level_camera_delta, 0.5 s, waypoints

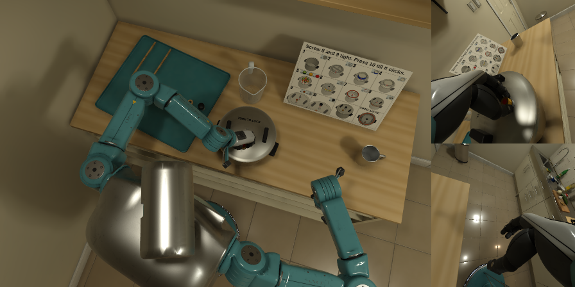R 303 1157 133, -16 95 26, 53 30 -79, 66, tips 15 7 124, 21 88 125, 4 88 125. L 49 1209 372, 0 100 1, -90 0 -44, 14, tips 15 -32 124, 24 -60 125, 6 -61 125. Base. Camera 1395, -5 95 30, 100 5 0

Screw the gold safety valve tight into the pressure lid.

R500500500500500500499t499499500i500500500m500500500 L498500500499587500487t501483494i498509497m500509496 B500500500
